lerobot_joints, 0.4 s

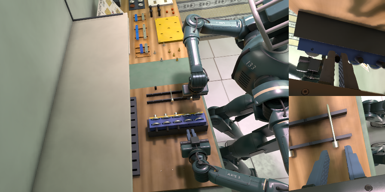R joints 105 -6 -100 94 -76 98 -3, 340 48 66, 6 -34 -94, -98 -18 0, 28. L joints 76 95 -93 115 -20 56 -97, 353 262 87, 16 -93 -34, 99 17 0, 9. Torso joints 249. Base. Camera 397 777 969, 15 -62 -77, -99 -11 -11
{"right_j1.pos": 105.0, "right_j2.pos": -6.0, "right_j3.pos": -99.7, "right_j4.pos": 94.3, "right_j5.pos": -76.5, "right_j6.pos": 97.8, "right_j7.pos": -2.7, "right_grip.pos": 25, "left_j1.pos": 75.7, "left_j2.pos": 94.8, "left_j3.pos": -93.2, "left_j4.pos": 115.0, "left_j5.pos": -19.6, "left_j6.pos": 56.0, "left_j7.pos": -96.7, "left_grip.pos": 8, "t1.pos": 248.6, "forward.pos": 0.0, "left.pos": 0.0, "turn_left.pos": 0.0}

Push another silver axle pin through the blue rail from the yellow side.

{"right_j1.pos": 104.3, "right_j2.pos": -5.7, "right_j3.pos": -100.4, "right_j4.pos": 94.8, "right_j5.pos": -77.2, "right_j6.pos": 97.1, "right_j7.pos": -2.5, "right_grip.pos": 25, "left_j1.pos": 75.7, "left_j2.pos": 94.6, "left_j3.pos": -93.1, "left_j4.pos": 115.0, "left_j5.pos": -19.9, "left_j6.pos": 56.0, "left_j7.pos": -96.4, "left_grip.pos": 7, "t1.pos": 248.6, "forward.pos": 0.0, "left.pos": 0.0, "turn_left.pos": 0.0}
